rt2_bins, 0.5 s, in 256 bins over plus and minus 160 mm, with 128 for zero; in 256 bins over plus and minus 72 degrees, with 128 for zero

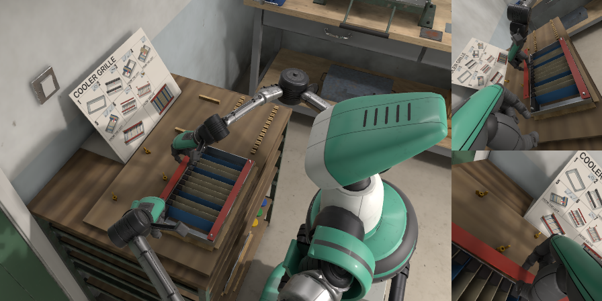R 566 -39 83, 3 -1 -100, 100 1 3, 8, tips 15 31 124, 16 62 125, 7 45 63, -10 43 56, -22 42 51. L 471 257 200, 0 -6 -100, -33 94 -5, 12, tips 15 -28 124, 15 -66 126, 7 -44 74, -10 -40 66, -21 -39 60. Base. Camera 121 662 1080, 26 -60 -75, -91 -40 1

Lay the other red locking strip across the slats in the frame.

0 115 158 125 128 128 128 255 128 128 128 128 128 128 128 128 128 128 128 128 128 128 128 128 128 128 128 128 128 222 128 128 128 128 128 128 128 128 128 128 128 128 128 128 128 128 128 128
